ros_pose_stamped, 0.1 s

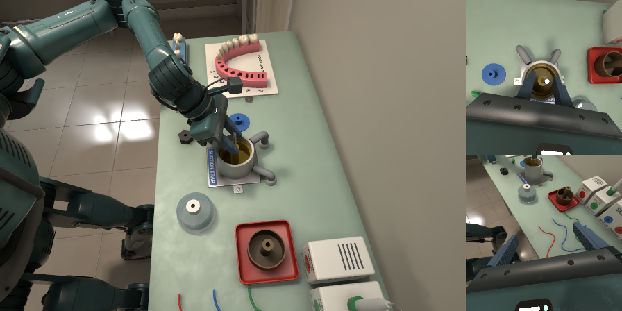R 315 -258 162, 49 63 -60, 87 -41 28, 110. L 512 126 112, 50 -12 -86, -22 -97 0, 35. Base. Camera 490 -208 609, 3 51 -86, 100 -9 -2
right_pose: {position: {x: 0.3151, y: -0.2579, z: 0.1615}, orientation: {x: -0.721, y: -0.531, z: -0.428, w: 0.120}}
right_gripper: {position: 0.1100}
left_pose: {position: {x: 0.5122, y: 0.1263, z: 0.1119}, orientation: {x: 0.957, y: -0.109, z: 0.267, w: 0.030}}
left_gripper: {position: 0.0353}
base: {forward: 0.0000, left: 0.0000, turn_left: 0.000}

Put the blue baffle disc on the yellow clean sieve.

right_pose: {position: {x: 0.3151, y: -0.2579, z: 0.1615}, orientation: {x: -0.721, y: -0.531, z: -0.429, w: 0.120}}
left_pose: {position: {x: 0.5134, y: 0.1342, z: 0.1609}, orientation: {x: 0.958, y: -0.101, z: 0.267, w: 0.028}}
left_gripper: {position: 0.0443}
